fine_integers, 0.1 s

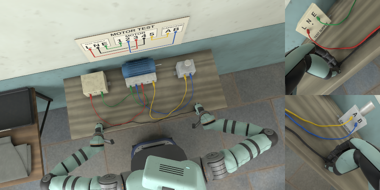R 343 -297 16, 0 -1 -100, 100 1 0, 7, tips 13 31 103, 18 50 105, 4 52 105. L 344 298 17, 0 0 -100, -100 -4 0, 6, tips 13 -31 104, 17 -49 105, 4 -49 105. Base. Camera 196 33 1485, 21 -1 -98, -20 -98 -3
34288,-29672,1649,22026,22293,-86,717,1267,3082,10318,1765,4951,10455,394,5167,10460,34427,29797,1733,22625,-21778,-20,632,1312,-3057,10392,1716,-4950,10531,363,-4948,10524,0,0,0

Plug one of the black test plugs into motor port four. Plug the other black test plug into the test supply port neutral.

34472,-28959,4577,21735,22576,-103,0,1470,4371,9814,1662,3942,10049,398,4743,10298,34545,29435,3954,22092,-22320,-29,0,1451,-4578,9840,1669,-3912,10165,382,-4423,10314,5,1,-2
